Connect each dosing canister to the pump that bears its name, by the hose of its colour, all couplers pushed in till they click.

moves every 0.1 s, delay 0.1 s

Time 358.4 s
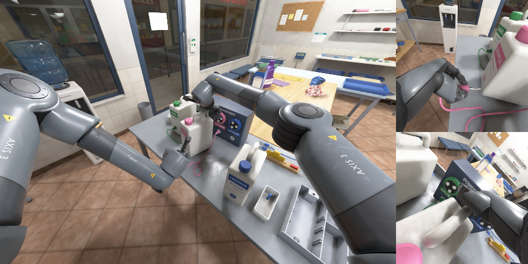C539 R513601406500600500554500584000t558590567i527587624m506587624r484588620e554544314 L474625365539578549587486453002t514467623i524443624m506455564r486457557e414527311

L479515526500509501500
L484515526501508500500
Rt500501501 L490514524501507500500
L496511519
L501508513500502500500
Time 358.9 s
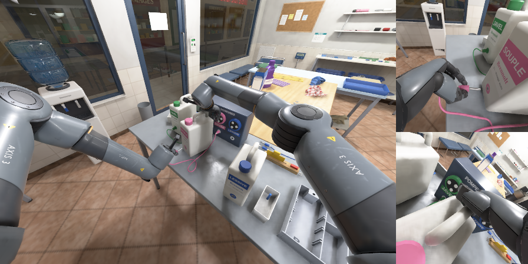C539 R513602406500600500553500585000t559590567i527587624m506587624r484588620e555544314 L467633377544578544580487441002t514467623i524443624m506455564r486457557e410531310

Rt498500500 L503503507t504480493i498519492
Rt501499499
Rt504497499 L501500500
R500500499t505497499
Rt505496499
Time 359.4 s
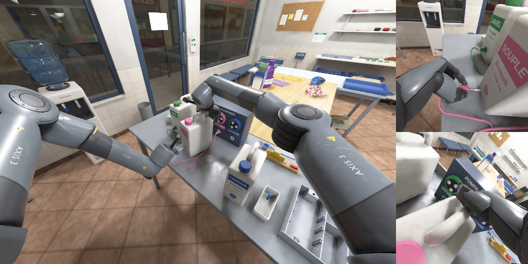C539 R513602406500600500553500585000t561588567i527587624m506587624r484588620e555544314 L467634380545578543579487440001t513467623i524443625m506455564r486457557e412533311

hold
Rt499499500
Rt493502500 L502500500500497500500t506481494i499518492
R500500500 L504501502500495500500
L506502503500496500500t505482495i498517493
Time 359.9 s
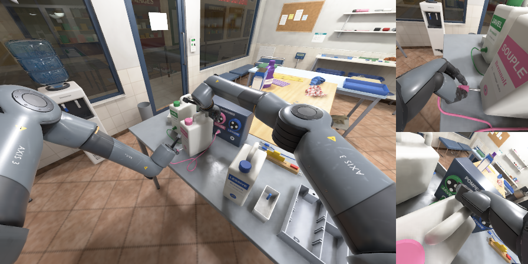C539 R513602406500600500553500585000t560587566i527587624m506587624r484588620e555544314 L468635380544578544581487443001t513467623i524443625m506455564r486457557e413533312

L507501503500497500500
L504500502t505483495i499516493
L501500501t505482495i499517493
hold
hold
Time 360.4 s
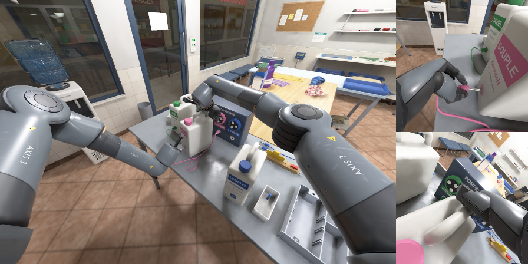C539 R513602406500600500553500585000t557588566i527587624m506587624r484588620e555544314 L470635381542578546583487446002t513467624i524443625m506455564r486457557e416534313

hold
L500499501500501499500
L500499501501502498500
L501500502501502499500
L503500503
L505499503
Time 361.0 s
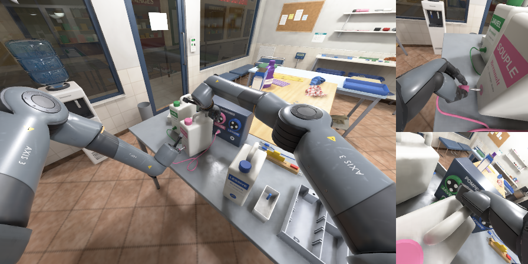C539 R513602406500600500553500585000t557588566i527587624m506587624r484588620e555544314 L470635382544577546582486444001t513467624i524443625m506455564r486457557e415534313

L505498502
R497503498 L505498502
R495505496 L504498502
R494505495 L503499502
R495506495500500500500t501500500 L503499502
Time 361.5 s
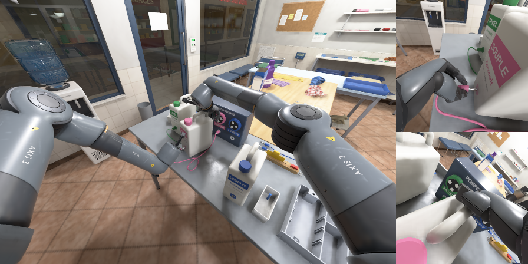C539 R512602406500600500553500585000t557588566i527587624m506587624r484588620e554544314 L472635383544577546582487444001t513466624i524443625m506455564r486457557e417534314

R496506497 L503499501
hold
hold
Rt500499501
Rt500499502
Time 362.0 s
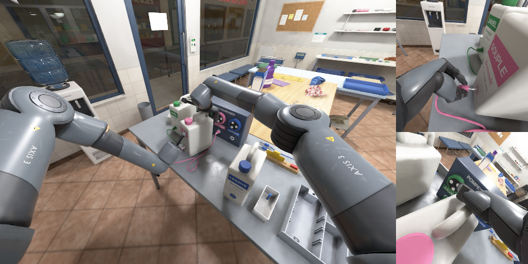C539 R511602405498600499554501584000t557589566i527587624m506587624r484589620e554544314 L472635384544577546582487444001t513466624i524443625m506455564r486457557e417534314

hold
hold
hold
hold
Rt499500500
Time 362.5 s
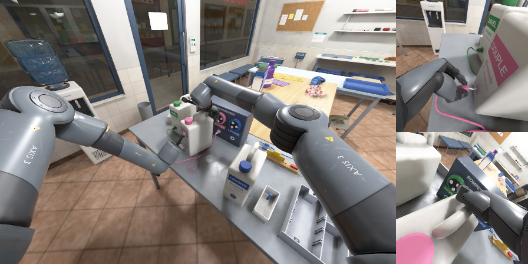C539 R511602405498600498554502584000t557588567i527587624m506587624r484588620e554544314 L472635384544577546582487444001t514466624i524442625m506455564r486457557e417534314

Rt500500499
hold
hold
hold
hold
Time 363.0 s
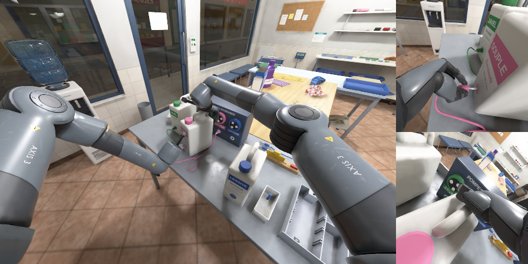C539 R511602405498600498554502584000t557588565i527587624m506587624r484588620e553544314 L472635384544577546582487444001t514466624i524442625m506455564r486457557e417534314

Rt500499501
Rt500499502
L502499498
Rt500499502 L503498498
L503497499
L504497500
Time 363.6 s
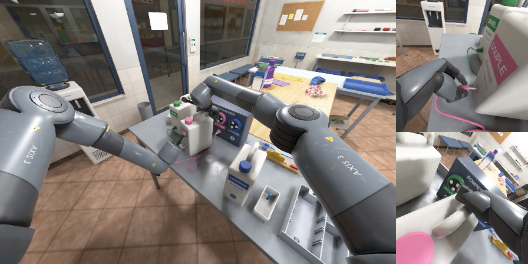C539 R511602405498600498554502584000t557588567i527587624m506587624r484588620e554544314 L473634384544577546582487444001t514466624i524442625m506455564r486457557e417534314

Rt501500500 L505498500
Rt500501499
Rt500501498
hold
Ri500499501
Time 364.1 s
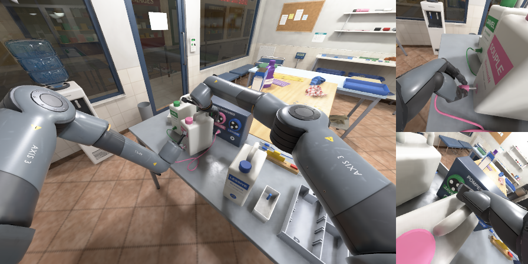C539 R511602405498600498554502584000t557589565i527588624m506587624r484588620e554544314 L473634384544577546582487444001t514466624i524442625m506455564r486457557e418534314

Rt500499501i500497501 Lt504484495
Rt500499502 Lt503492497i499509496m500501503r500501502
Ri500496501 Lt503504499i501496499m500500506r500501505
Rt500499502 Lt502510500i501490499m500501510r500503508
Rt500499502i500496500 Lt502512500i501490499r500502508
Lt500508501i501491500m500500505r500501507
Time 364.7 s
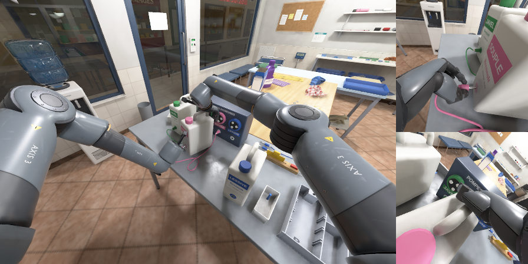C539 R511602406499600499554502584000t557588566i527587626m506587624r484588620e553544314 L474634384544577546582487444006t517469623i525437625m506456570r487459562e418534314

R498507496 Li500496500r500500505
R497507496 L499500500i500500501
R497506496
R498503497 Lr500499500
R499501497 L499500499
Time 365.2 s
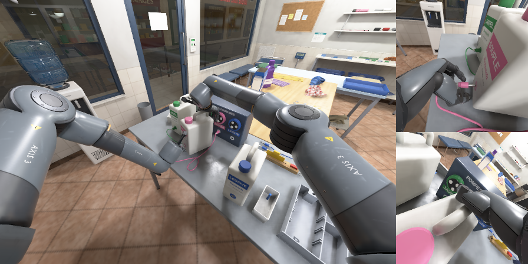C539 R511602405499600499554502584000t558588567i527587625m506587624r484588620e553544314 L474634384544577546582487444018t517477624i526430625m506456575r487460569e418534314

Li500502499r500499499
Lr500500499
R498502497 Lr500500498
hold
Rt500501498i500501499 Li500502500
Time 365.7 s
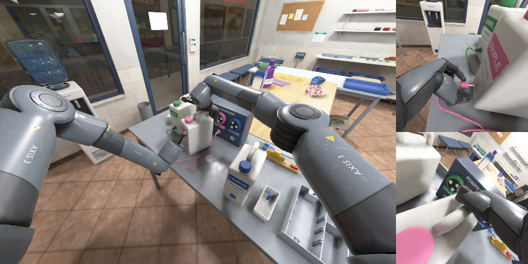C539 R511601405499600498554502584000t557588567i527586625m506587624r484588620e553544314 L473634384544577546582487444018t517477624i526430625m506456575r487459568e418534314

R499502497i500502499 L501500499r500501499
R501500498t500501497 L500497501501500499500i500503500
R503497499 L497493503501501499500
R503496500t500500501i500497500 L496489503504504497500i500503499
Rt500499502 L495487500507507495500i500500499
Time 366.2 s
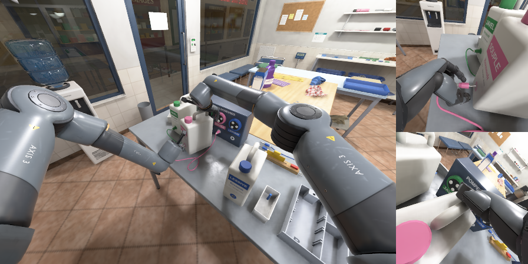C539 R512601405500600499553501585000t557589564i527589624m506587624r484588620e554543314 L473632385546576546580486442017t517477624i525432625m506456575r487460566e415533313

Ri500499500 L493489497509510494500i500498500
R499500500 L493493496511512492500
L494497495512513491500
Rt499500500 L494498496511512492500
L495499497509509494500
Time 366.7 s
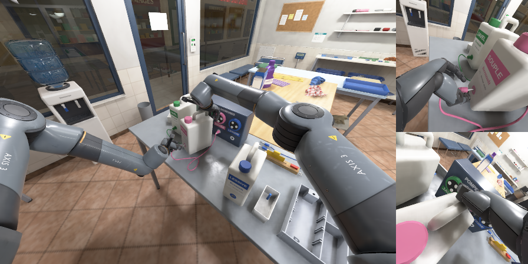C539 R512600405500600500553500585000t558588566i527587624m506587624r484588620e555543314 L471627384563561548567488427017t517477624i526431625m506456575r487460566e403538307

L497500497507507495500
L498500498504505497500
L499500499502502499500
Rt499501500
Rt498501500
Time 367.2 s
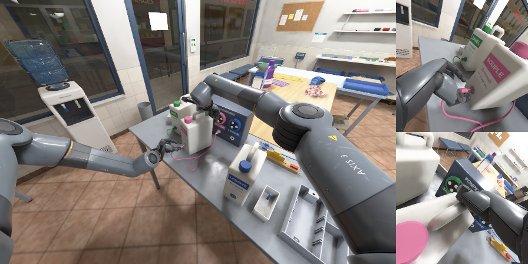C539 R512600405500600500553500585000t557588566i527587624m506587624r484588620e555543314 L470627382572552546558492419017t517477624i526431625m506456575r487460566e396544303

L500500500m500503500
Lm500503505
Lm500496511
Lm500495512
Lm500493512
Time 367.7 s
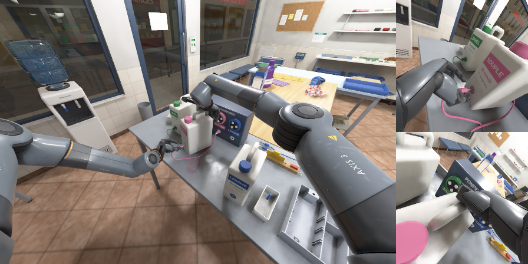C539 R512600405500600500553500585000t555589566i527587624m506587624r484588620e555543314 L470627382572551546558492419017t517477624i526431625m506456583r487460566e396544303

Lm500492512
Rt500499501 Lm500490511
Lm500489511
Lm500491509
Lm500494508
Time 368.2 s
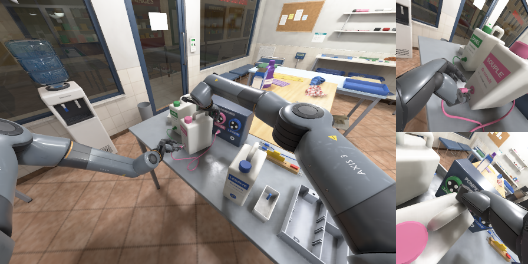C539 R512600406500600500553500585000t554588567i527587624m506587624r484588620e555543314 L469627382572551546558492419024t517477624i526431625m506442601r487460566e396544303

Rt500501499 Lm500496506
Rt500501498 Lm500497506
Lm500497506
Lt500501500i500498500m500500505
Lt499503500i500496500m500503504
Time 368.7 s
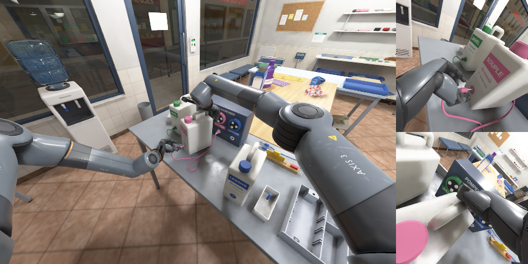C539 R512601405500600500553500585000t555589565i527587624m506587624r484588620e555543314 L470627382572551546558492419027t517477624i526431625m506436612r487460566e396544303

Rt500500501 Lm500497505
Lt500502500m500494506
Lm500493506
Lm500494505
Rt500499501 Lm500494505
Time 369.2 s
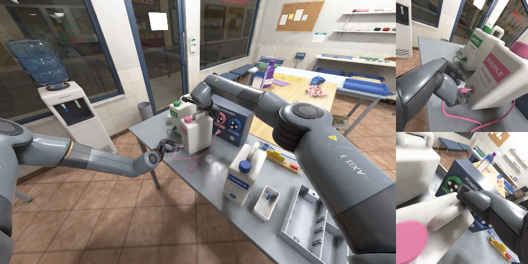C539 R512600405500600500553500585000t555589566i527587624m506587624r484588620e555543314 L470627382572551546558492419035t516479624i526427625m506430621r487460566e396544303

hold
hold
hold
L499504503
Rt500501499 L497509506500499500500
Rt500501498 L498513507
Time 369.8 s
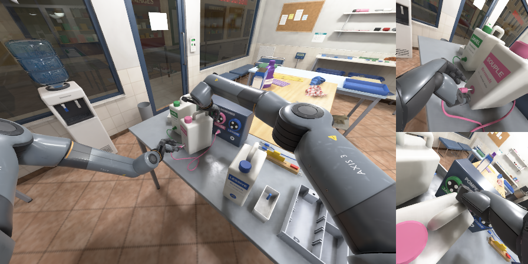C539 R512600406500600500553500585000t555588567i527587624m506587624r484588620e555543314 L469628383572551546558492419037t516480624i526427625m506426625r487460566e396544303

Rt500501498 L500516506500499500500
L502515503
Rt500500501 L502510501500499500500
L502505500
hold
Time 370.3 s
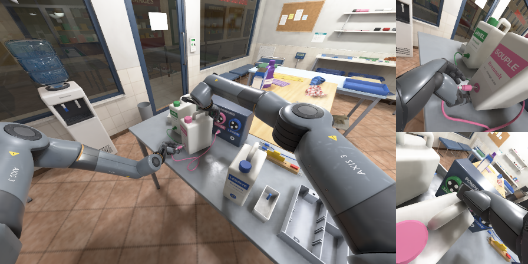C539 R512601405500600500553500585000t555589565i527587624m506587624r484588620e555543314 L469635385571552547559492420037t516480624i526427625m506426625r487460566e399550306

L500500500
hold
Rt500499501
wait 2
Rt500500499 L500502501
Rt500501499 L499503501
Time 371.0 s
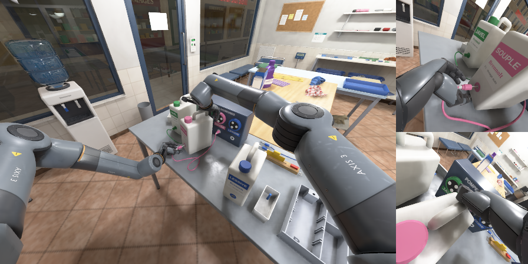C539 R512600406500600500553500585000t555588567i527587624m506587624r484588620e555543314 L470635386571552548559492420037t516480624i526427625m506426625r487460566e400550306

L500503500
Rt500501499 L500501500
hold
hold
Rt500499501 Lt502484500i499510501m500512501
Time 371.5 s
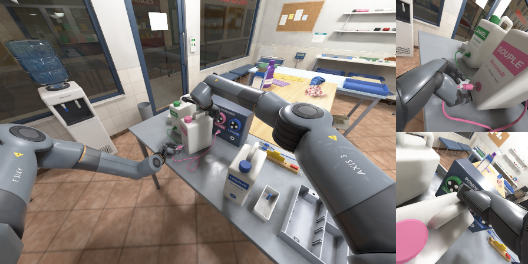C539 R512600405500600500553500585000t555589565i527587624m506587624r484588620e555543314 L469636386571552548559492420037t516480624i526427625m506426625r487460566e400551306

Lt504476498i499518496m500517495
Li498519495m500518494
Li498520492m500518492
Lt503483495i498519491m500513494
Lt505476491i499519491m500515493
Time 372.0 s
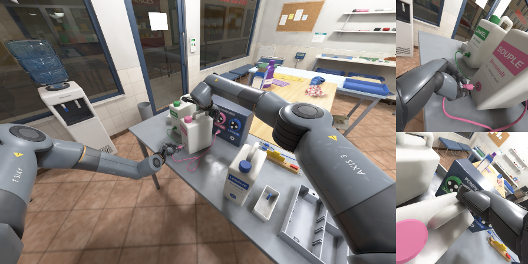C539 R512600405500600500553500585000t555588566i527587624m506587624r484588620e555543314 L469636386571552548559492420006t518466625i525441623m506447620r487460566e400551306

Lt507468486i499519490m500515490
Ri500500501 Lt507463483i498518490m500515489
Lt508458479m500516487
Ri500499501 Lt508458477i499518490m500512489
Ri500498501 Lt502488496m500492506
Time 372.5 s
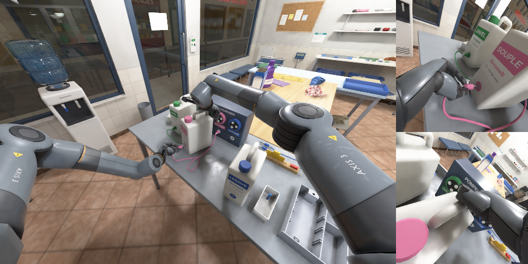C539 R512600406500600500553500585000t555588566i527588625m506587624r484588620e555543314 L469636386572551547559492420000t519463624i525442622m506461611r487460566e400551306

Ri500497500 Lt503485494
Lt504480491m500493506
Ri500497498 Lt505475489m500490507
Lt505470486m500486509
R498502498 L501499501t506466483m500483510
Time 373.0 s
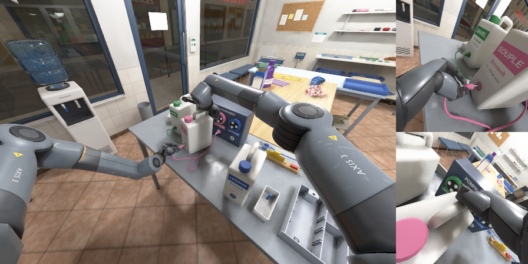C539 R512600406500600500553500585000t555588566i527587624m506587624r484589620e555543314 L469636386571552548559492420000t520462623i525440622m506457614r487460566e400551306

R496503497 L501498503
R495504497i500497501 L503498504
R494505497 L506500505t499499500m500504498
R492507497i500496501 L509502507t496509504m500509494
R491508497i499491502 L510502507t495514505m500512492
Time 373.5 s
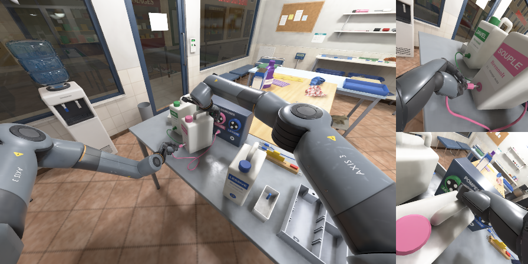C539 R512601406499600500555500583000t555589566i528592624m506587624r484588620e554544315 L469635388571551549560493420000t524455621i525442621m506454616r487460566e400551307

R490509496i499487502 L513502505t495512503m500510492
R488510495t500499501i499485502 L514502504m500505495
Ri498482501 L512503504t498496499i499515491m500498500
Ri498479500 Lt501483496m500489507
R490506496 L507502499t504471491m500484511
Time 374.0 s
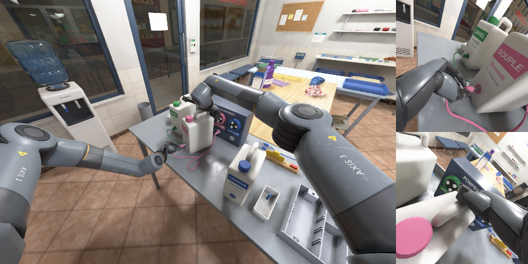C539 R512601406498600501556500583000t555588566i528592625m506587624r484589620e554544315 L470635389571551549560493420000t520470625i524448618m506462610r487460566e401551308

R493502498 L503502498t506462484m500483512
R493501499 L501502500t507460480m500482511
Lt507459475m500481510
Rt500501499i500496499 Lt504464476m500483509
Rt500501498 L500503503
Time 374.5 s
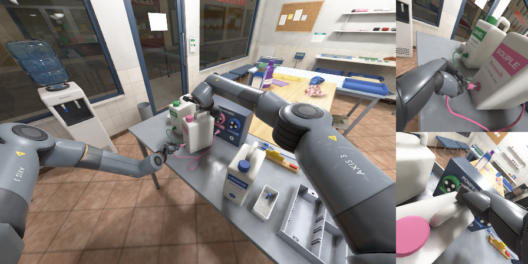C539 R513600406500600500555500583000t556588566i527590625m506587624r484589620e554544315 L470635388571551548559493420000t526449619i525437622m506450617r487460566e400551307

R490502499
Ri499489499
Ri499484499 L500504503
R490502500t500500501i498480500 L501504503
R488505500t499499502i498483500 L502505504
R485507499t499498503i499485501 L503506505
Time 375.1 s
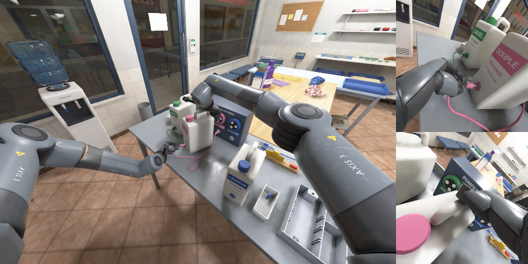C539 R513601406500600500555500583000t556588565i528590624m506587624r484589620e553544315 L470635388571551548559493420000t526446618i525436623m506448619r487460566e400551308

R482509497t499498503i499486501 L504506506
R479512496i499486502 L506507506
R477515494 L508508507
R477517493t499501500i498483501 L510508508t493515506m500510495
R480519494t499502499i498480501 L510508508t491526508m500514492
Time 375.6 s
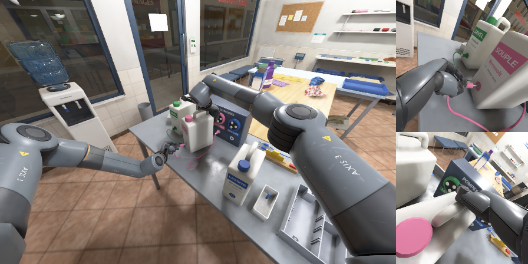C539 R511600407499600501558500582000t556586567i528594624m506587624r484588620e551544316 L471636389570551549560494420000t526445617i525435623m506447619r487460566e401552309

R481520494 L510507507t490531507
R482520493 L511506503t491527504m500508496
R485517493t499501499 L510504500t496512501
R493510497 L507501496t501490499i499509496
R500505500 L504500495t503479497
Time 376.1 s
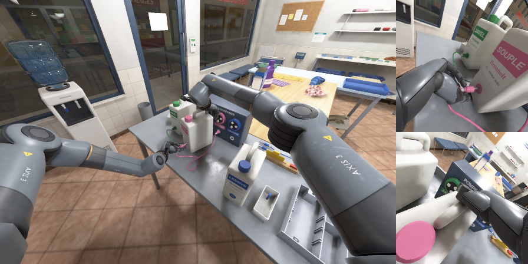C539 R510600407498600502557499582000t556588566i528595624m506588624r484588620e551544315 L471636390570551549561493421006t516480626i524450616m506465608r487460566e402552308

R499502500 L504500497t504479497m500496503
Rt500500501i498483500 Lt506469491
Ri498483500 Lt508458484
Lt509455477
Ri498482499 Lt510454474
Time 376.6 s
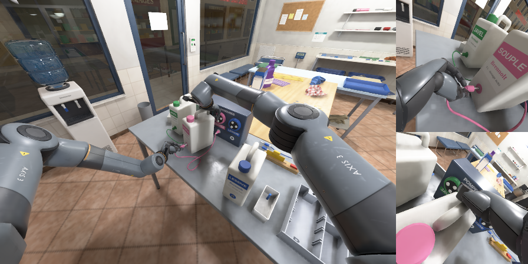C539 R513601407500600500555500583000t556589566i527589625m506588624r484589620e552544314 L471636388571551548559492420000t518468625i524447618m506463610r487460566e401551307

Lt510455472
R489501497i498482499 L500502501t510457471
L499502502
Ri498482499 Lt498500501
Ri498481499 Lt495509505
